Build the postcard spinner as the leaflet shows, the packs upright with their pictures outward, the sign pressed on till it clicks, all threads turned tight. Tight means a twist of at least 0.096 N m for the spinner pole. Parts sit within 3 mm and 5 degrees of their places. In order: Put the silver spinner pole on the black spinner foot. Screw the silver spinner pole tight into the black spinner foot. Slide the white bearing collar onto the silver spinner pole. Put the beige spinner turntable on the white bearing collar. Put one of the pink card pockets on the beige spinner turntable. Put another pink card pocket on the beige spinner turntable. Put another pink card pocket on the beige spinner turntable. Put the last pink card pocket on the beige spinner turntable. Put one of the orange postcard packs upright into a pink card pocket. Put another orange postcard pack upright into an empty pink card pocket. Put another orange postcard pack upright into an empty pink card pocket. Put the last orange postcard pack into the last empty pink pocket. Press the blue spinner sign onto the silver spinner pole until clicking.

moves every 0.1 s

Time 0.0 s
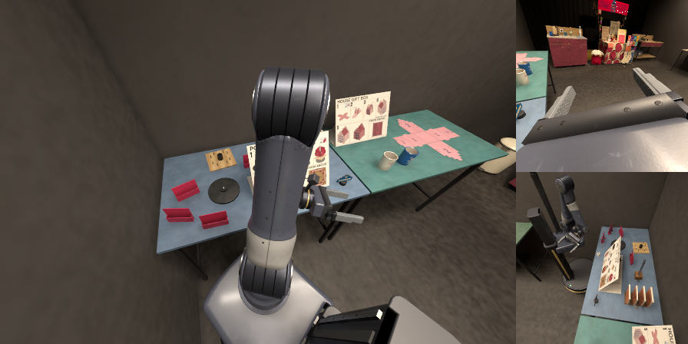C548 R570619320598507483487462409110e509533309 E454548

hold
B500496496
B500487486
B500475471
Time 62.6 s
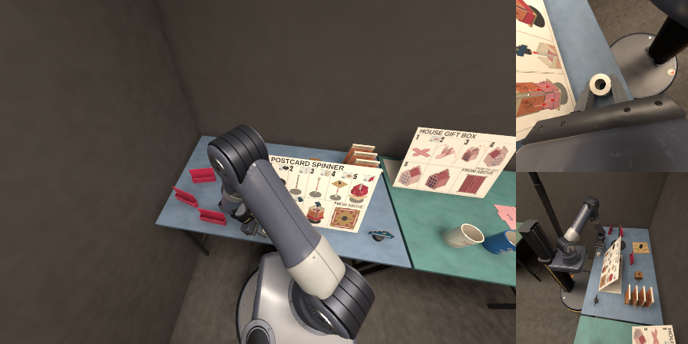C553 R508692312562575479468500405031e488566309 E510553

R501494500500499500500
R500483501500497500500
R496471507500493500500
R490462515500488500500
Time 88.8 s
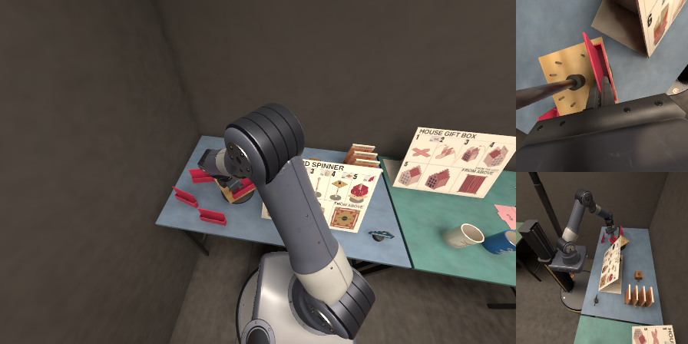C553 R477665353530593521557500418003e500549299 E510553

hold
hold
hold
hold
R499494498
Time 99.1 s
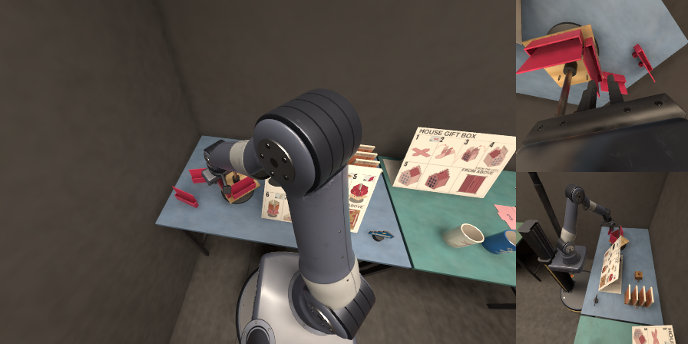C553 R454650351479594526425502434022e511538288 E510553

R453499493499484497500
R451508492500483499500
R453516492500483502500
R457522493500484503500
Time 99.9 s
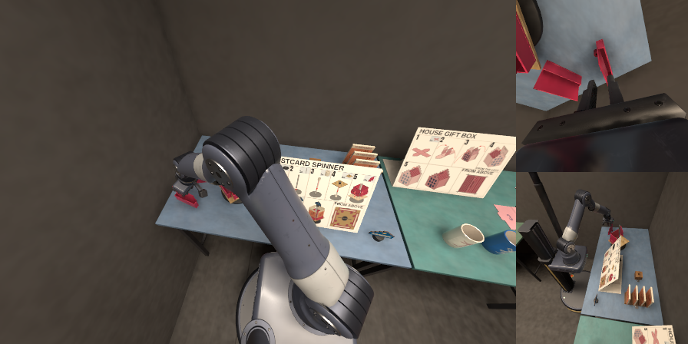C553 R422664347467593516456500410022e492553296 E510553

R495507501
R500503500
hold
hold
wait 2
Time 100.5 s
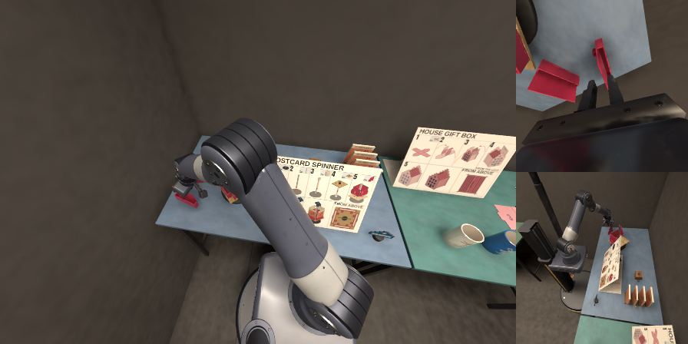C553 R421666347466593516458500409022e491554297 E510553

R497511501
R493523502499500500500
R490528503
R490526504
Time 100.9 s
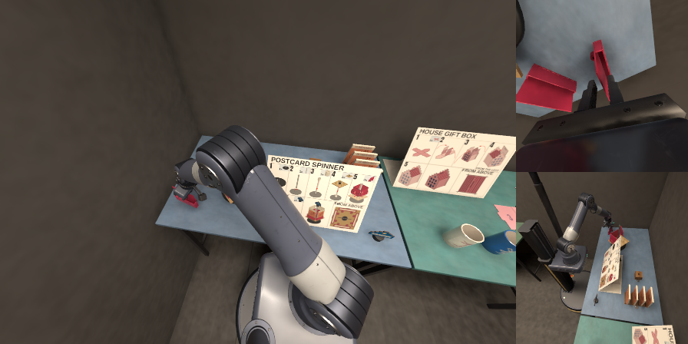C553 R418675348466593515458499409022e487560300 E510553

R492524504
R494520504
R496511502
hold
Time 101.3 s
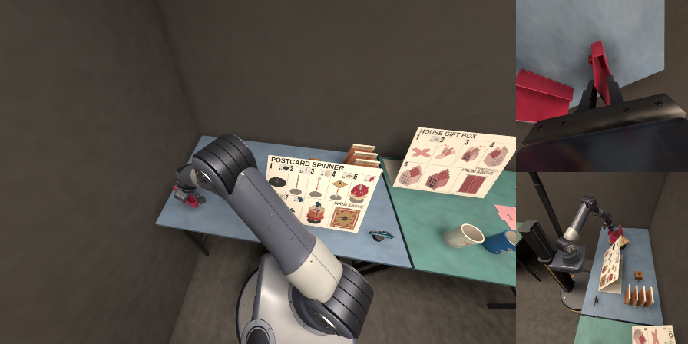C553 R415683349466593515458499409022e482567303 E510553

hold
hold
R501499500500500500478
hold
hold
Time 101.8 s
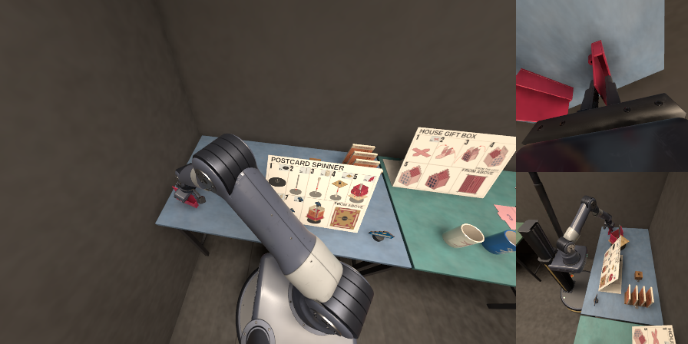C553 R415682350466593515458499409011e482567304 E510553

hold
R501499499
hold
R501497499
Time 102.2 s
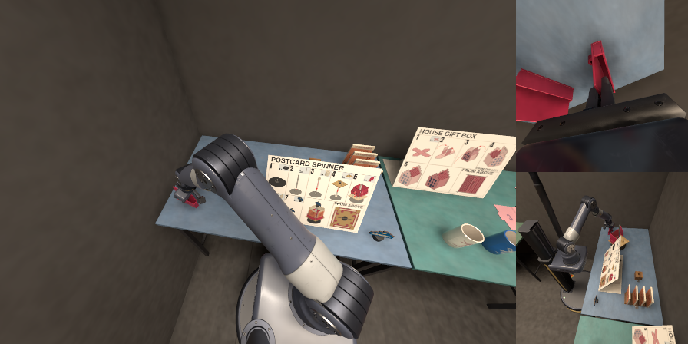C553 R415682349466593515458499409002e482567303 E510553

R501490500500502500500
R502481500500504500500
R505475499500509501500
R508472500500514501500
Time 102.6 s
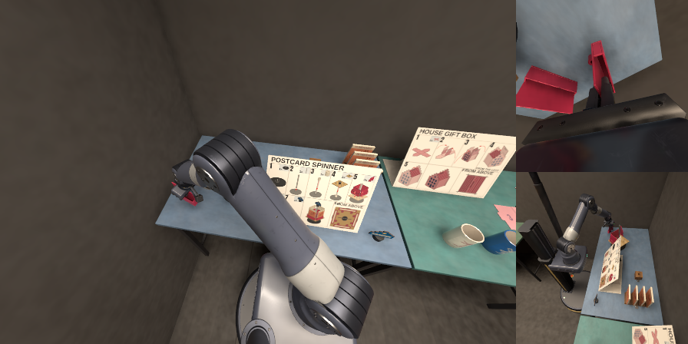C553 R417674349467593518449499414002e485563301 E510553

R511471501500517500500
R513473503500518500500
R514475505500519501500
R513477507500519501500
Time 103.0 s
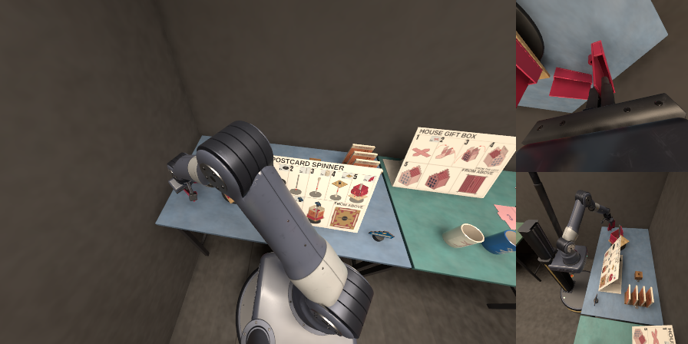C553 R422663352473592527427498431002e489555296 E510553

R513479509500519500500
R512480512500518500500
R512482514500518500500
R512483515500519501500
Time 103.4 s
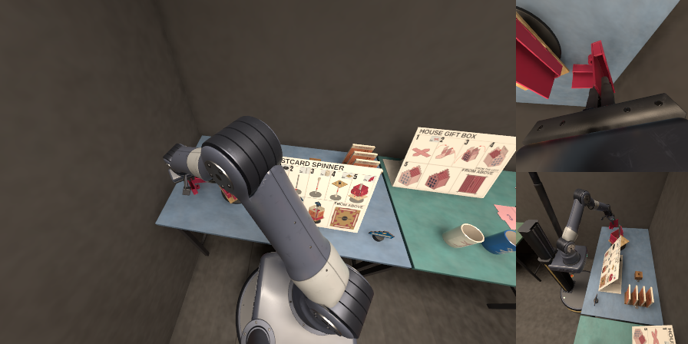C553 R427655357481593533411498454002e492551295 E510553

R512484515500519501500
R512486516500518500500
R511488517501518500500
R511489517501519500500
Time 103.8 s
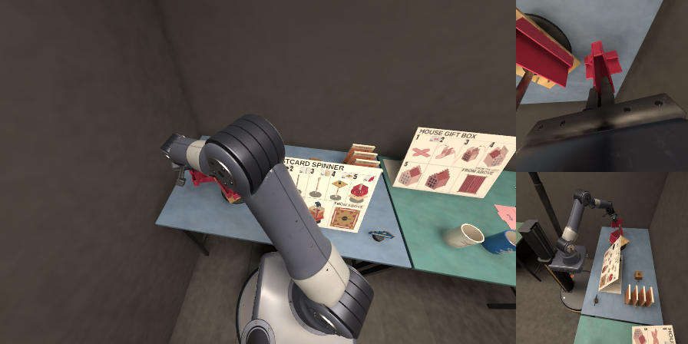C553 R431650364491592537402498480002e493551295 E510553

R511490517500519500500
R512492517500518501500
R513494517501518501500
R514495516501518500500
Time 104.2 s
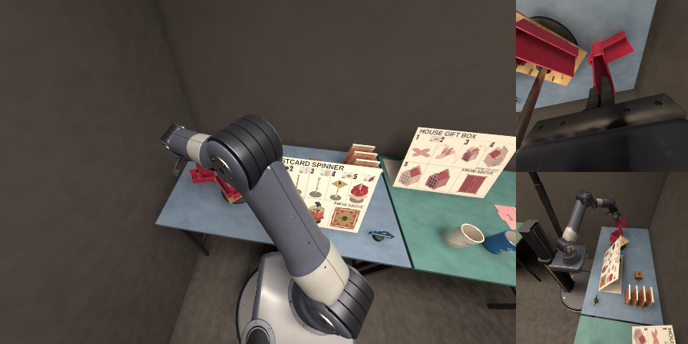C553 R436647372501592539400498508002e493553298 E510553

R514496515500518500500
R515498514500518500500
R517501513501518500500
R518502511501519500500
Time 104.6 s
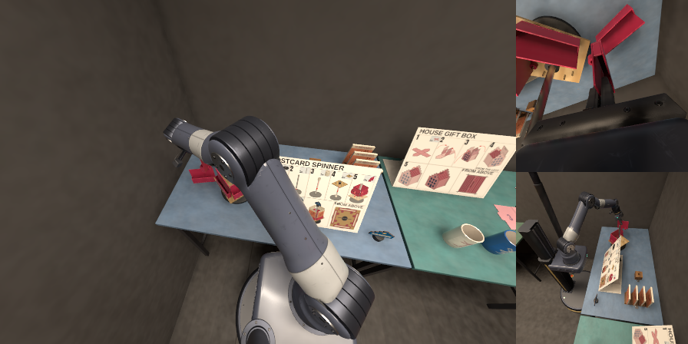C553 R443647378512592537406498535002e492557302 E510553

R518504509501519501500
R519507507501518500500
R519508504501518500500
R519509501500518500500
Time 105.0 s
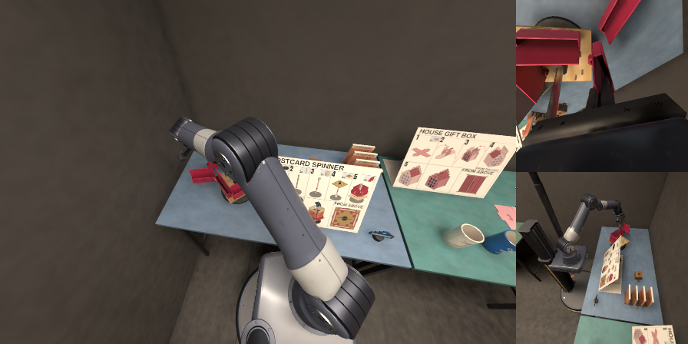C553 R451650381522592533420497560002e492560306 E510553

R519510499500518500500
R519510497500518500500
R516509496501516500500
R512508496501513500500
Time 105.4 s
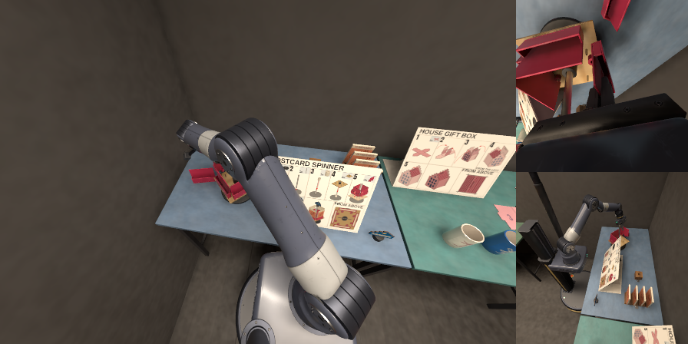C553 R457654380529592528436497576002e492562308 E510553

R507506497500509500500
R504503498500506500500
R502501498
hold
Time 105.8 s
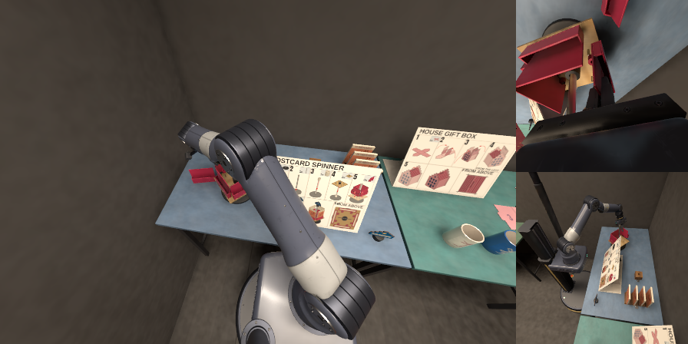C553 R459656380532591525444497582002e492563309 E510553

R501499499
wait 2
R503501497
R504504494
R503506495
